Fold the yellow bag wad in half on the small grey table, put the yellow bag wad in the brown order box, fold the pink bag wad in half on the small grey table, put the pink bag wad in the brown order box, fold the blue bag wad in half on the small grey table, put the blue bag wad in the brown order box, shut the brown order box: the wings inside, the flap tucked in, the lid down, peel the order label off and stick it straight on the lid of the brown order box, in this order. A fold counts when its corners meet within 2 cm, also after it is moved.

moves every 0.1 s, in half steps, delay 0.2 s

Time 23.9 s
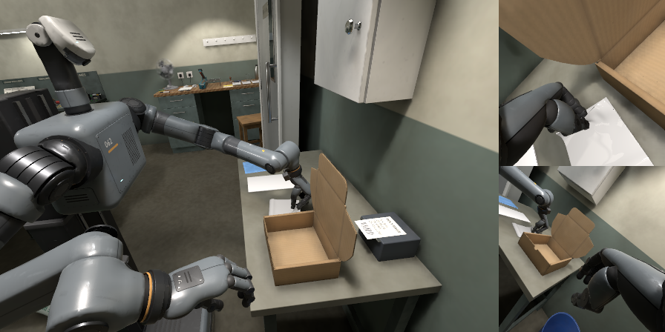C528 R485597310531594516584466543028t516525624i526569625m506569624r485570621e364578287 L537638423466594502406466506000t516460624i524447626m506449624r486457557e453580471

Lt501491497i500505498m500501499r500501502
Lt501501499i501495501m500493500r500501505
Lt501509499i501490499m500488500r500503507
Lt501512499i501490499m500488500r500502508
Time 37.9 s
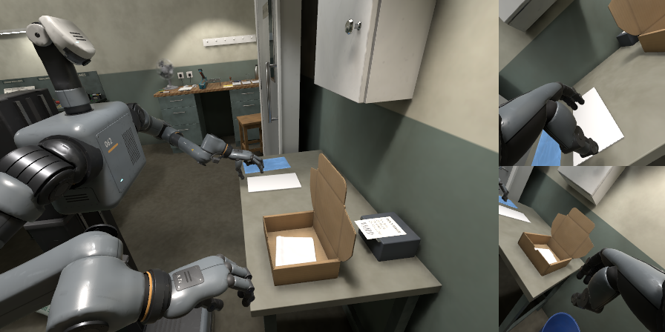C528 R485596310531594516584466543028t516525624i526569625m506569624r485570621e364578287 L493627471530595502405531495075t517499624i528407624m506408625r487460566e385583522

L474512511
L493504504
L500502500
hold
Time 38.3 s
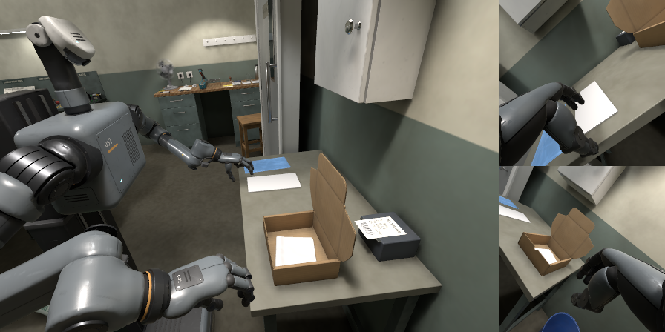C528 R485596310531594516584465543028t516525624i526569625m506569624r485570621e364579287 L484630475535594502406535495075t517499624i528407624m506408625r487460566e371580523

L500502500t500501500m500499500
L503520501
L506540499
L508550498500502500500
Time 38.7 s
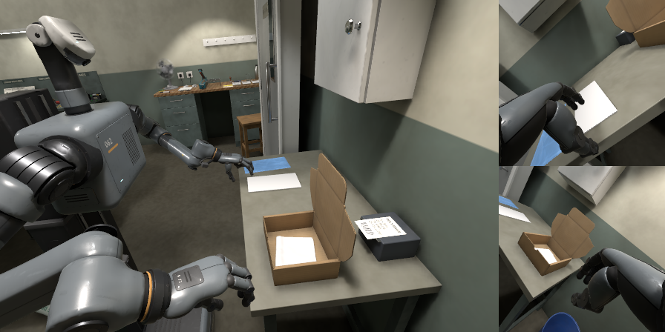C528 R485596310531594516584466543028t516525624i526569625m506569624r485570621e364579287 L484631475534594502406534495076t516499624i528407624m506407625r487460566e371580522

L506548499
L504540498
L500528500t500497500i500503500m500502500
L497514499t500496501
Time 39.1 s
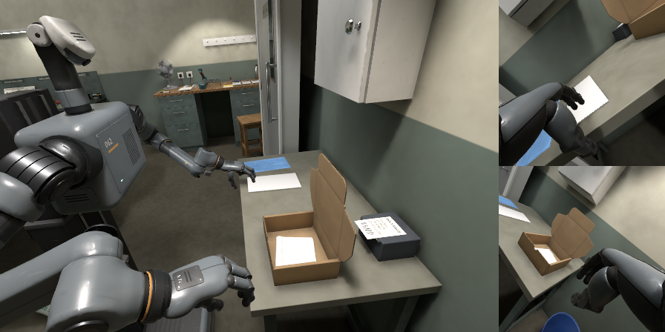C528 R485596310531594515584466543028t516525624i526569625m506569624r485570621e364579287 L486642474534594502406534496077t516500623i528407624m506407625r487460566e371587519

L493504499t500498500
L488500499m500501500
L484500500498498501500t500496500i500504501m500502500r500500499
L481498499t500499500i500503500r500500501
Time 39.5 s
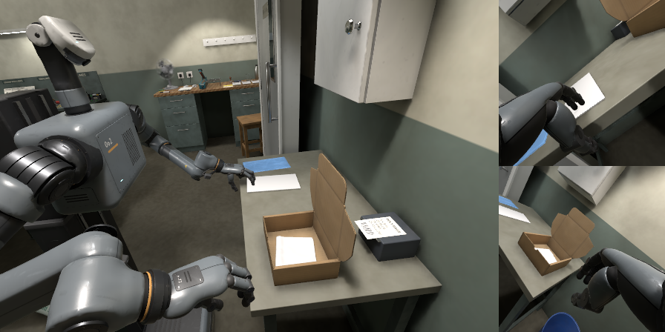C528 R485597310531594516584466543028t516525624i526569625m506569624r485570621e364579287 L485644474535594502406535496072t517497624i528409624m506408625r487460566e369589517

L478498498500498500500t500496500i499506500m500507500e486490503
L478498498t500496500m500505500r500500501e486490503
L478498498501498502500t500494500i499506500m500506500
L479498500t500496500i499506500m500505500
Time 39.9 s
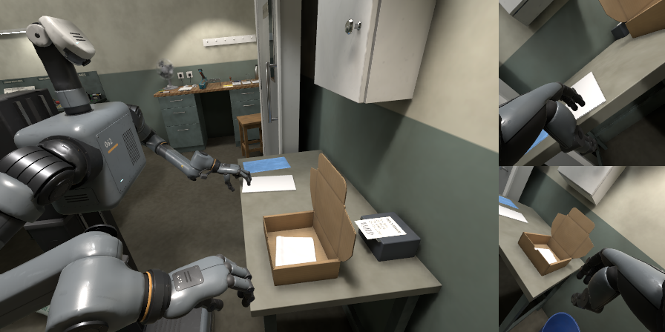C528 R485597310531594516584466543028t516525624i526569625m506569624r485570621e364579287 L480644474535594502406535495066t517494624i527414624m506411625r487460567e366588517

L483498498500498500500t500495500m500507500
L487500498i500505500m500505500
L491500500t500496500i500505500m500505500
L496494500500500500500t500497500m500505500
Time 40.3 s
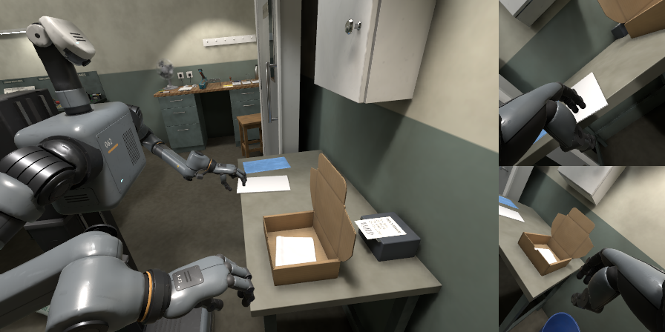C528 R485596310531594516584466543028t516525624i526569625m506569624r485570621e364579287 L476643473534594502406534493054t517489624i527420624m506418625r487460567e362586517

L498490501500500496500t500496500m500505500
L501494502501500481500t500496500
L500504500502498470500t500498500i500501500r500500499
L500508500503498467500t500494499i500504500m500503499r500500498e437554416
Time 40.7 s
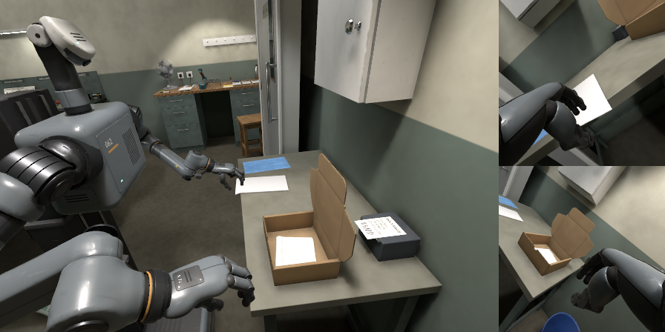C528 R485597310531594515584466543028t516525624i526569625m506569624r485570621e364579287 L476641473538593503408538494045t517485624i526424624m506423625r487460567e360586516

L500508500503500467500t500500499i500499500m500501500r500500499e443554401
L501510502504500469500t500496500i500501500m500502500e457542416
L501514502502500474500t500499500i500501500r500500501e486518465
L502514499501502477500t500497500
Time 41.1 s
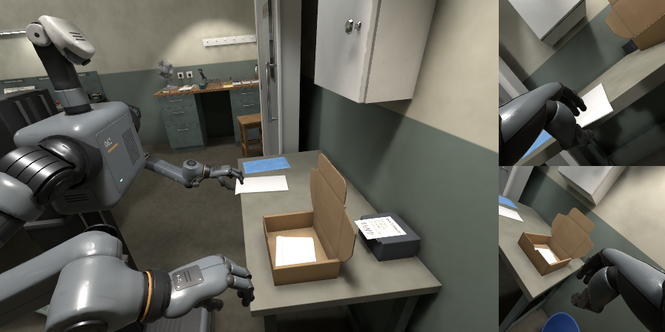C528 R485597310531594515584466543028t516525624i526569625m506569624r485570621e364578287 L477642473559580505420560493039t517481623i526425625m506426624r487460566e348597499

L504504500500502484500t500500501i500501500m500501500
Lt500496500i500504500m500505500
L501496497i500504500
L498494496t500495500i500504500m500505500
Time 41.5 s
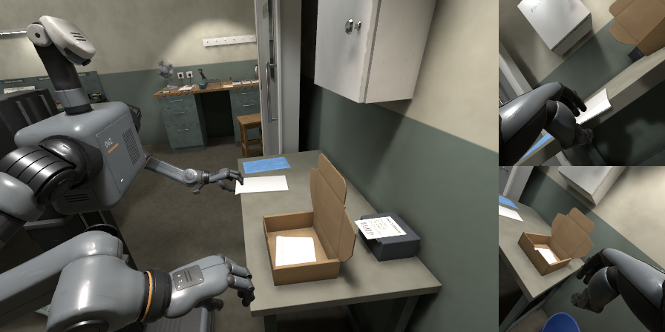C528 R485596310531594515584466543028t516525624i526569625m506569624r485570621e364578287 L477644474570571505429570494036t517479624i526427624m506427624r487460567e348598498

L500494500t500496500i500504500m500505500
L501496502t500496500i500504500m500505500
L500496500t500496500i500504500m500505500
L500496500t500496500i500504500m500505500
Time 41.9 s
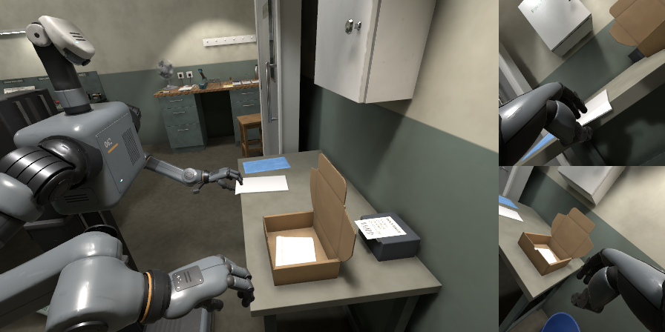C528 R485597310531594516584465543028t516525624i526569625m506569624r485570621e364578287 L477643473570571505429570495027t517475624i526431624m506432624r487460567e348598498

L500496500t500496500i500504500m500505500
L500496500t500496500i500504500m500505500
Lt500496500i500505500m500505500
L500498500t500496500i500505500m500505500
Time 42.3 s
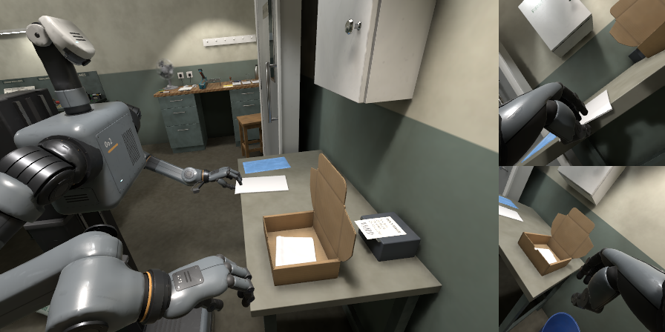C528 R485596310531594516584466543028t516525624i526569625m506569624r485570621e364578287 L477642473570571505429570495015t517470624i525437625m506439625r487460567e347598498

Lt500496500i500505500m500505500
Lt500495500i500505500m500505500
Lt500495500i500505500m500505500
Lt500495500i500505500m500506500
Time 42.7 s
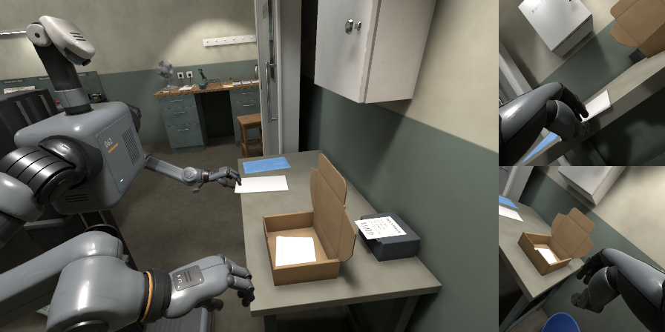C528 R485596310531594516584466543028t516525624i526569625m506569624r485570621e364578287 L477642473570571505429570495005t517465624i524442625m506445625r487460567e347598498

Lt500495500i499506500m500506500
Lt500494500i499506499
L498504501500500500500t500493499i499507498m500502498
Lt500494499i500504499m500505498
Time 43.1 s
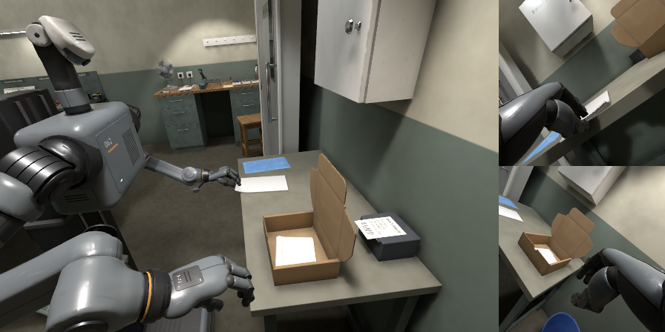C528 R485596310531594516584465543028t516525624i526569625m506569624r485570621e364578287 L477641473570571505429571495000t517463625i524446626m506448626r487460567e347598498

L503498501500502504500t501490497i499506498m500507497r500500499
L511478503499504512500t501487495i499509497m500509496r500500497
L518458504499506514500t502484495i499509497m500509496e490518469
L519454501500508513500m500508496r500500497e508502502
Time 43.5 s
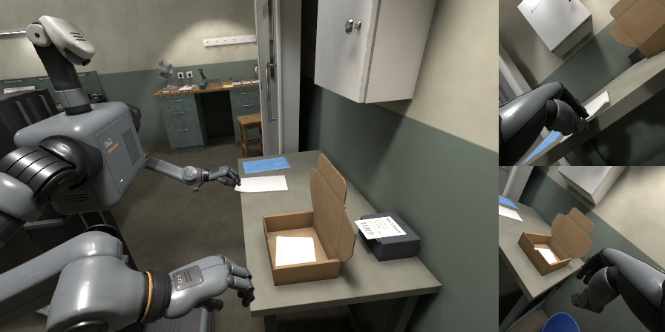C528 R485596310531594515584466543028t516525624i526569625m506569624r485570621e364579287 L478640473569572505428569495000t516462625i524448626m506450626r487460566e347598498

L520462499500508513500r500500497e527478551
L519468501500506513500r500500497e542460579
L522466502500504516500r500500497e557448590
L533456498499504523500i499509497r500500497e587426603
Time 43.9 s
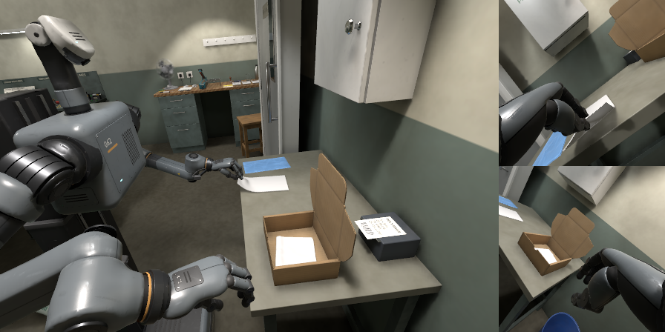C528 R485596310531594516584465543028t516525624i526569625m506569624r485570621e364578287 L482631473561579500421561500000t516462625i524448625m506451626r487460562e349597499

L544448497500502530500e613406605
L549450499501500531500r500499498e619402584
L549456499500500534500r500499498e611414554
L549462499500500534500e603430531
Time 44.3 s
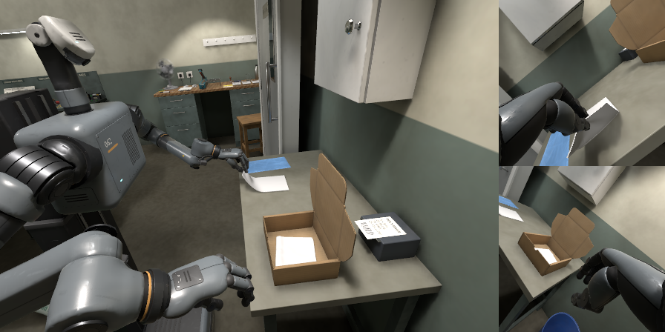C528 R485596310531594515584465543028t516525624i526569625m506569624r485570621e364578287 L489622473546589499411546502000t516462625i524448625m506451626r487460559e367582521

L549470499499500532500r500499499
L549478499499500532500
L549486499499500532500r500499499
L541492496501500527500
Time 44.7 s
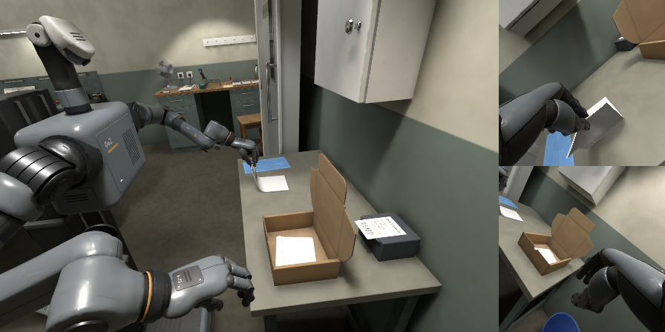C528 R485596310531594515584465543028t516525624i526569625m506569624r485570621e364578287 L499615474522598500402522502000t516462625i524448625m506451626r487458557e390567529

L529496496500500521500
L515498499
hold
hold
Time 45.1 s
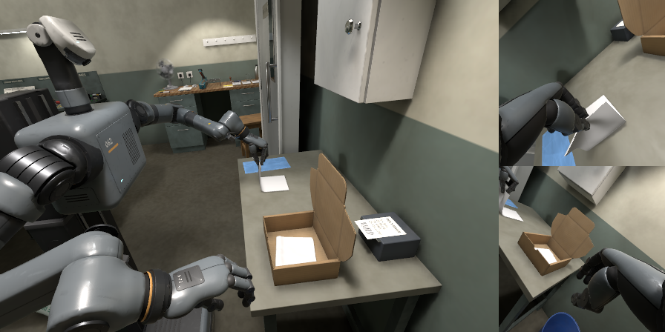C528 R485597310531594515584466543028t516525624i526569625m506569624r485570621e364578287 L507614473504600500400504502000t516462625i524448625m506451626r486458556e405565527

hold
hold
L521512500499498507500
L541524501500496516500
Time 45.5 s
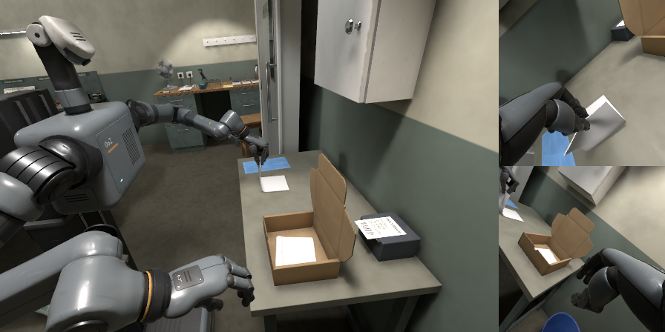C528 R485596310531594515584466543028t516525624i526569625m506569624r485570621e364578287 L507614473504600500400504502000t516462625i524448625m506451626r486458556e406566527

L561534499500496521500
L570542499501496522500
L568550500500496525500
L559556500500496525500
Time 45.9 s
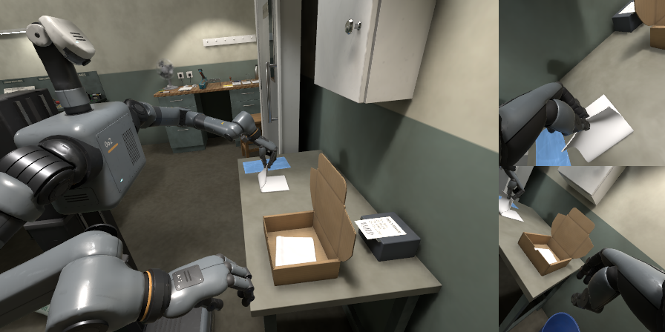C528 R485596310531594515584466543028t516525624i526569625m506569624r485570621e364578287 L516620474491600500400491499000t516462625i524448625m506451626r486458556e415570522

L550560500501498522500
L544560501500500521500
L537550501500500516500
L527534499500500509500
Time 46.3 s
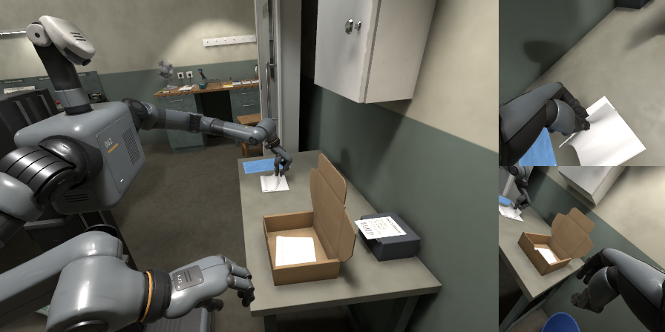C528 R485596310531594515584466543028t516525624i526569625m506569624r485570621e364578287 L528632474472596499404472497000t516462625i524448625m506451626r486458556e432574510

L514516501500500504500
hold
hold
L500500500
